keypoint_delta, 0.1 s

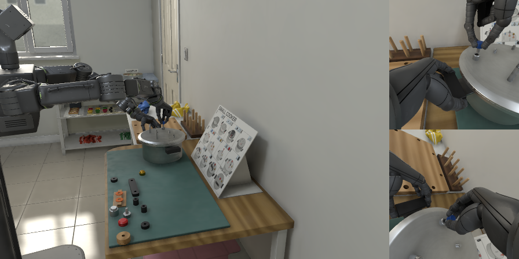R -153 464 1447, 0 100 0, 57 0 82, 6, tips 12 28 104, 20 45 105, 5 49 105, -8 36 47, -18 35 43. L -216 533 1486, 27 77 -58, -90 -1 -43, 60, tips 13 -10 104, 18 -82 105, 3 -83 105, -11 -79 102, -23 -79 90. Base. Camera 624, 0 33 94, 100 0 0

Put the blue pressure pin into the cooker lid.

R500500500502500506495500496t500510497i499497499m500494498r500500500l501499501 L500500500512499507488499495t499492499i499506501m500500501r501500500l500500500 B500500500
